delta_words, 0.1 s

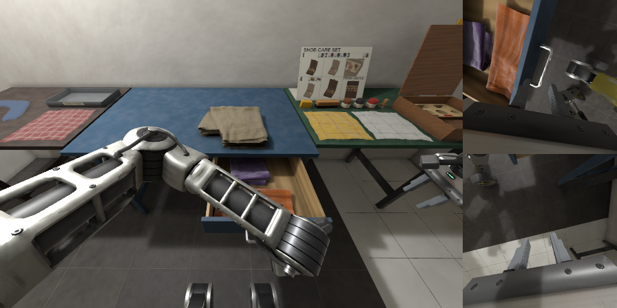R 511 383 217, 0 100 9, 0 -9 100, 40. L 102 448 130, 1 95 31, 9 30 -95, 37. Base. Head 0 45. Camera 1245, 0 71 71, 100 0 0

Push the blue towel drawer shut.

R right 0 L right 7 down 13 near 7 tipaway 1 cw 3 tipleft 2 B500500500 E500500
